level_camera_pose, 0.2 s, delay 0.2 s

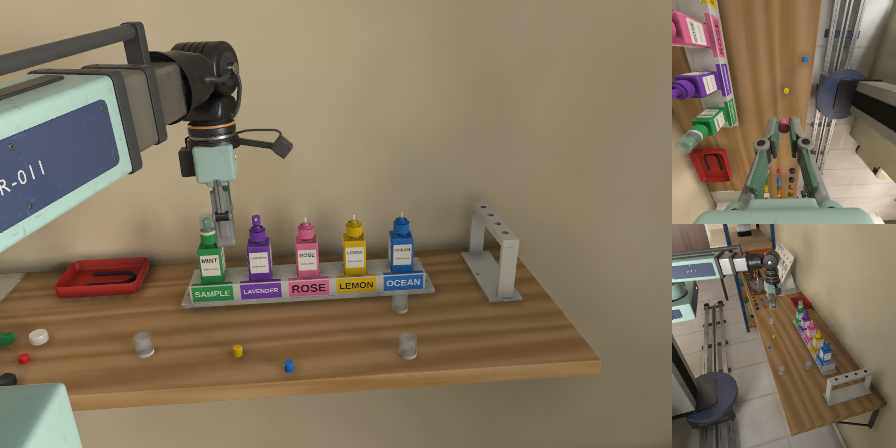R -167 330 728, 3 100 -6, 13 -6 -99, 13. Camera 530, -1 40 92, 100 3 0
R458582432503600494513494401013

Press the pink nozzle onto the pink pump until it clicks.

R468580447498600502580503441000
